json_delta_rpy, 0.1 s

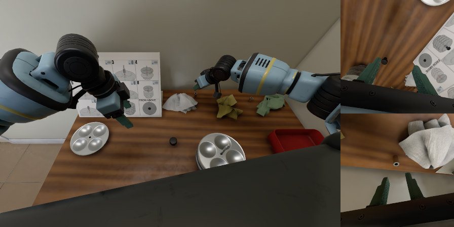R 645 -266 85, 50 15 -85, -30 95 0, 37. L 432 71 214, 2 -21 -98, 100 6 1, 70. Base. Camera 156 -14 563, 58 -12 -80, -20 -98 0

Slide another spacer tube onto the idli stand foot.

{"right": {"position": {"x": 2.4, "y": 0.2, "z": -4.9}}}
